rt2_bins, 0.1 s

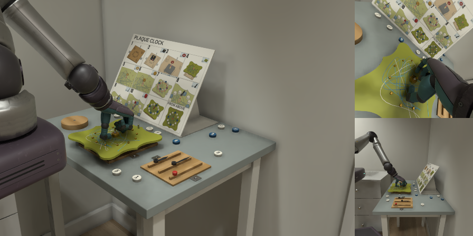R 468 110 32, 0 -1 -100, 100 -6 0, 25, tips 17 19 107, 16 75 108, 7 43 73, -10 41 64, -22 40 56. Base. Camera -263 -646 507, 75 55 -37, 59 -81 2

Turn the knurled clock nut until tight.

0 128 128 128 128 128 166 188 128 128 128 128 128 128 128 128 129 128 128 129 128 128 128 128 128 128
